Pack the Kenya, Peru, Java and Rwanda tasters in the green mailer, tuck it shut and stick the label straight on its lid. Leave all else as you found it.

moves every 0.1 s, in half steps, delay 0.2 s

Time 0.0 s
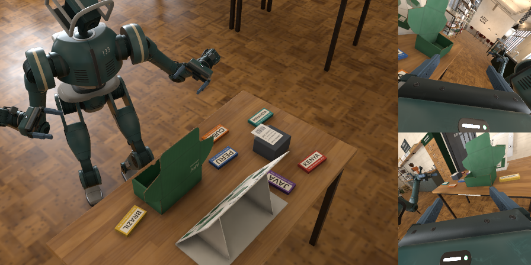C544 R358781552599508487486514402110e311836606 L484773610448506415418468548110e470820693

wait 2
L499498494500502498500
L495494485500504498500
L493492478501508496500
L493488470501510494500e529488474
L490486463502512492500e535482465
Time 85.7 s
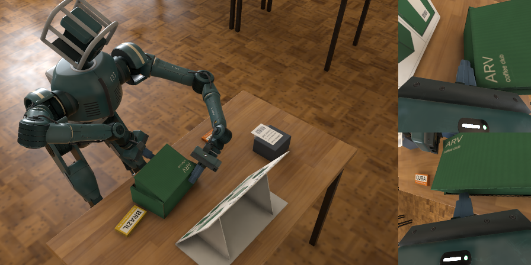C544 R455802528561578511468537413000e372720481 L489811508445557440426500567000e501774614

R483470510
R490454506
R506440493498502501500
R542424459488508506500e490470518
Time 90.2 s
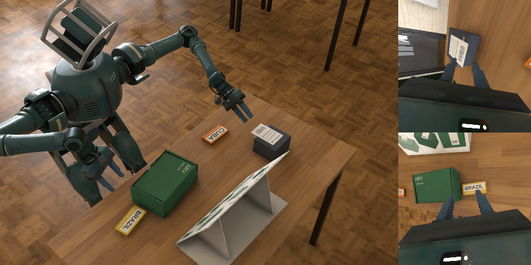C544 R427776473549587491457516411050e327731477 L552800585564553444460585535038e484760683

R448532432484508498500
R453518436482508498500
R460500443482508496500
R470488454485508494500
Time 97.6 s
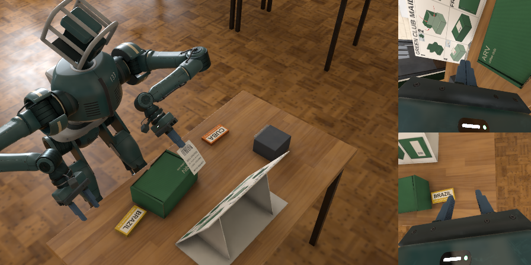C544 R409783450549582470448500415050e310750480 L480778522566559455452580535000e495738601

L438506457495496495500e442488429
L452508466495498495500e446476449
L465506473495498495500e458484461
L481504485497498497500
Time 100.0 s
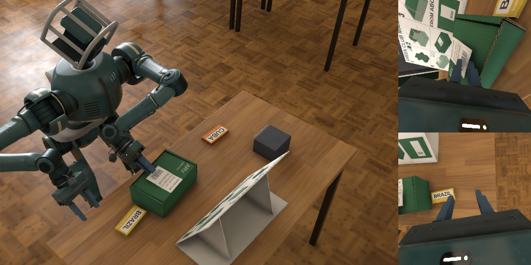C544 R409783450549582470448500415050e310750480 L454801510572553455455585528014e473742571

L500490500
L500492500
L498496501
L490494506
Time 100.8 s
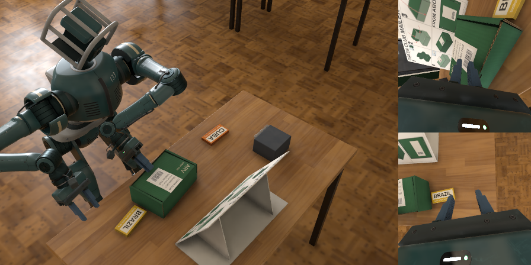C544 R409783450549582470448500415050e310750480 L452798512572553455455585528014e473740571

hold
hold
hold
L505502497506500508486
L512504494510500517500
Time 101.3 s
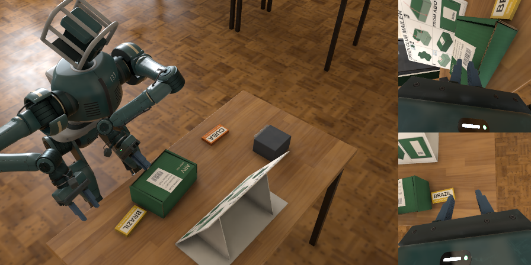C544 R409783450549582470448500415050e310751480 L449796513572553455455585528014e471738570

L514506491513500524500
L514506491515500524500
L512506493513500522500
L510506492510500519500
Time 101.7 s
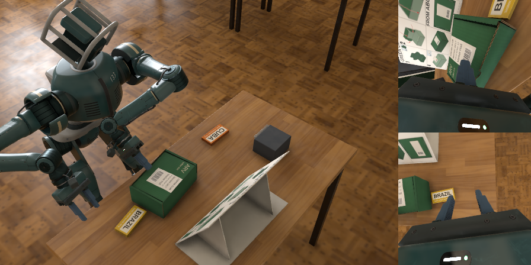C544 R409783450549582470448500415050e310751480 L451797512566563459446578533000e475738573

L514510491
L516516491503500503500
L514526493
L507532497500500500500
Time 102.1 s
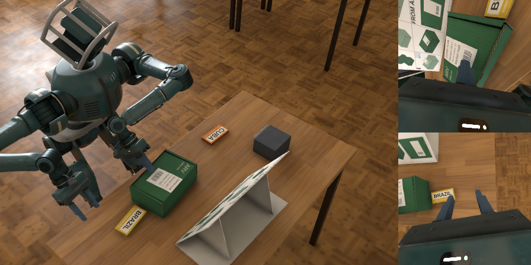C544 R409783450549582470448500415050e310751480 L453798510557574464437567539000e479740576

L502524499
L500510498
L503496497
L508484494
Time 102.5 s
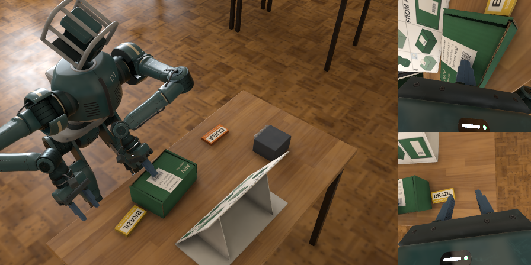C544 R409782450549582470448500415050e310750480 L456803509557574465437567539000e480743576

L531482481
L546490472
L536510478
L514524491
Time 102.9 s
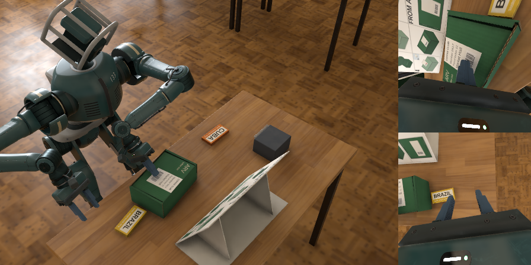C544 R409783450549582470448500415050e310751480 L459801507557574465437567539000e480742577

L502520499
L500510500
L502498499
L509486496
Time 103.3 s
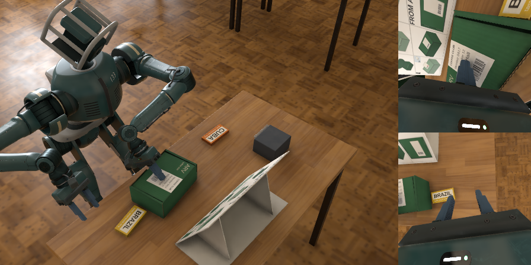C544 R409782450549582470448500415050e310750480 L463802504557574465437567539000e481743577

L531484482
L546492472
L536510479
L514522491
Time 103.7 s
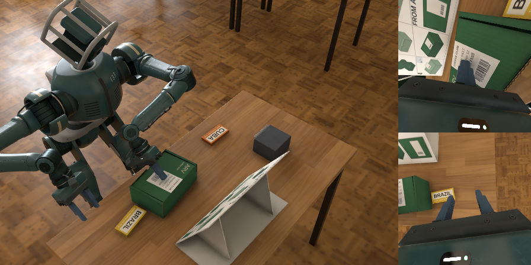C544 R409783450549582470448500415050e310751480 L466800503557574465437567539000e482742578

L502518499
hold
L503500497
L505490497
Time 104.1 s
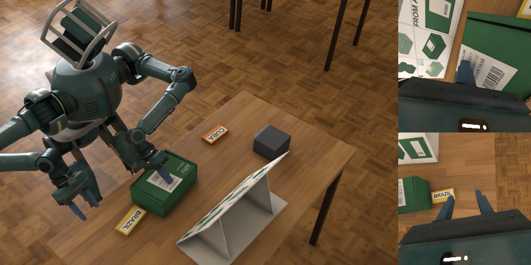C544 R409782450549582470448500415050e310750480 L471802500557574465437567539000e483744578

L505488497
hold
hold
hold
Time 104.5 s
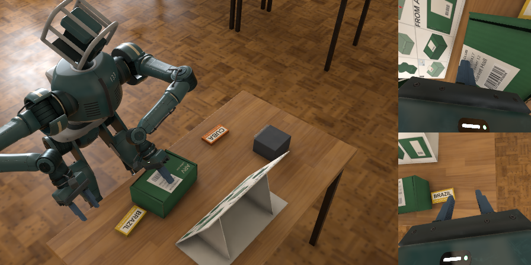C544 R409783450549582470448500415050e310751480 L472801499557575465437567539000e483743579

L495472503500500500540
L486442507500500500540
L474428515500500500540
L464430521500500500540
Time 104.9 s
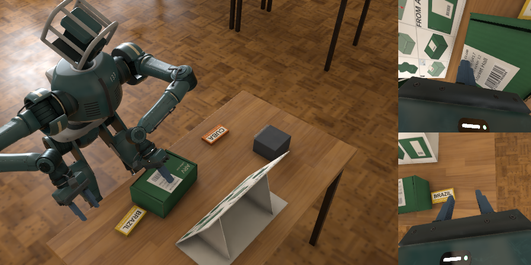C544 R409783450549582470448500415050e310751480 L471798499557575465437567539000e483742579

L462434522500498500540
L464442522500498500533
L469456519
L476466515
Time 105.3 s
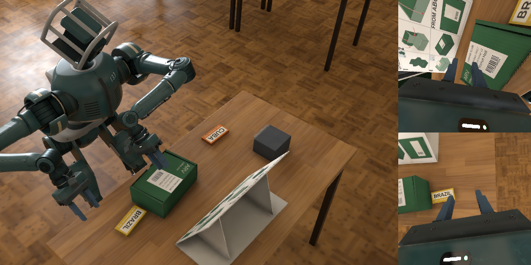C544 R409783450549582470448500415050e310751480 L464783504557575465437567539036e481734581

L486480507
hold
L500500500
hold
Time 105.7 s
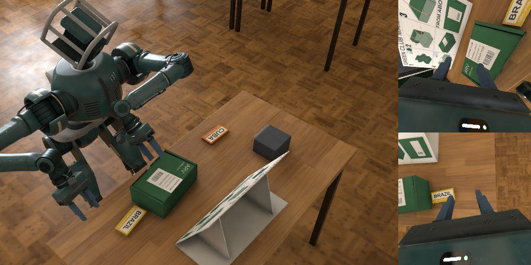C544 R409783450549582470448500415050e310751480 L459776507557575465436567539060e479729581

L500504500500500500460
L507518496500500500460
L514538491500502500460
L522554487500502500460
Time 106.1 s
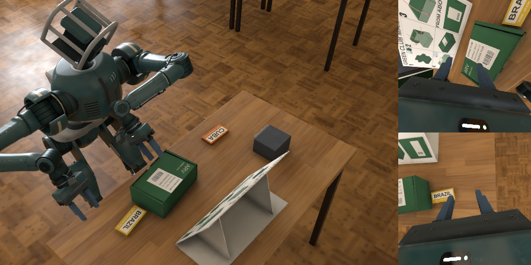C544 R409783450549582470448500415050e310751480 L459776507557575465436567539051e479729581

L524564487500500500462
L524562487
L519556488
L514546491
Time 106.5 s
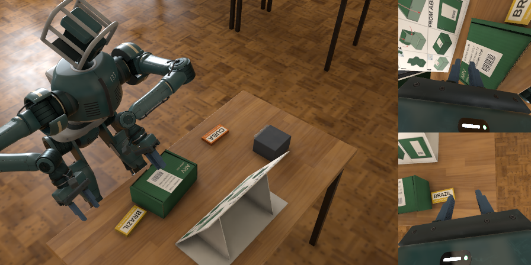C544 R409783450549582470448500415050e310751480 L464788504557575465437567539015e481735580

L510538494
L505530497
L502528500
L502526500
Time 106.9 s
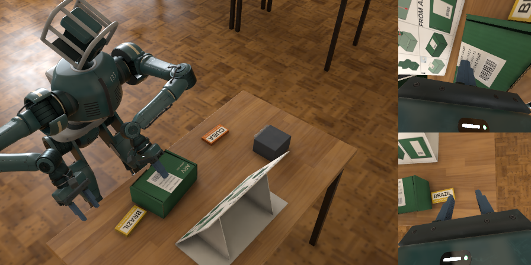C544 R409783450549582470448500415050e310751480 L467798502557574465437567539000e482741579

L502528499
L500520498
L500510500
L502500499
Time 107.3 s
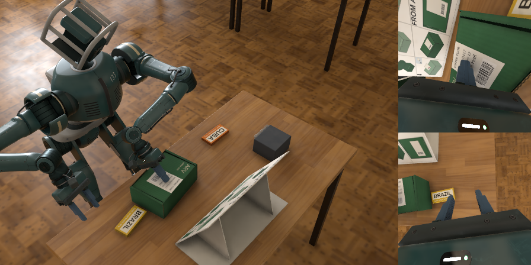C544 R409783450549582470448500415050e310751480 L467802502557574465437567539000e482744578

L507488496
L531484481
L550492471
L540510478
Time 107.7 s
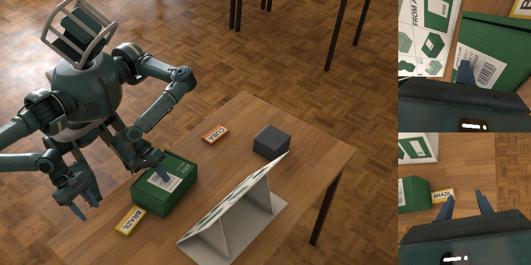C544 R409783450549582470448500415050e310751480 L468801502557574465437567539000e482743578

L516520491
L503516497
hold
L503502497
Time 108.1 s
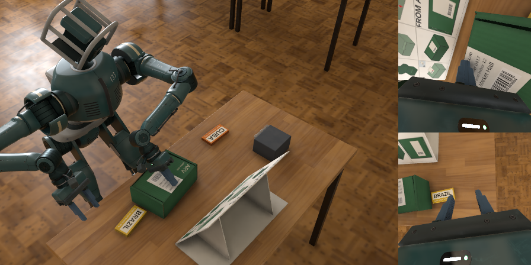C544 R409782450549582470448500415050e310751480 L475802497557574465437567539000e483745579

L503492497
L503490497
hold
hold
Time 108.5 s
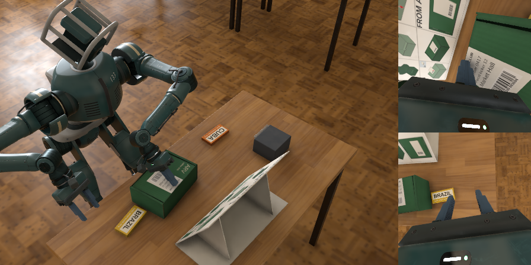C544 R409783450549582470448500415050e310751480 L476801497557575465437567539000e483745579

hold
L493466504500500500540
L483434510500500500540
L466420521500500500540
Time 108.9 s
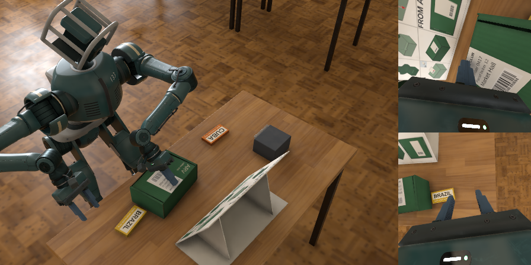C544 R409783450549582470448500415050e310751480 L475800497557575465436567539000e483744579

L452422530500500500540e486448507
L448430531500500500540
L448440529500500500534
L457452525
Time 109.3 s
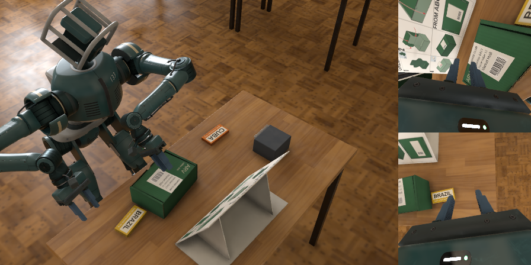C544 R409783450549582470448500415050e310750480 L467783502557574464437567539030e482735581

L467462519
L483478510
hold
L500500500
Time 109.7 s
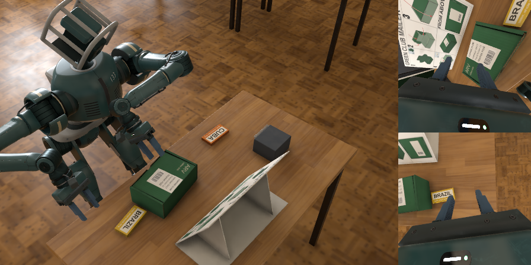C544 R409783450549582470448500415050e310750480 L459773507557574464437567539059e479728582

hold
hold
hold
hold
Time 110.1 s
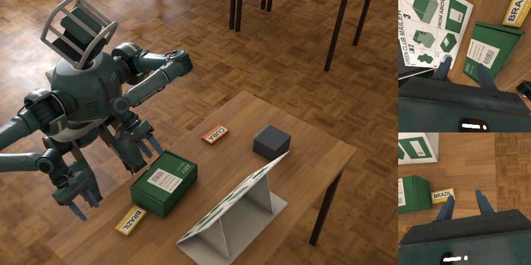C544 R409783450549582470448500415050e310750480 L459773507557574464437567539059e479727582

hold
hold
hold
hold
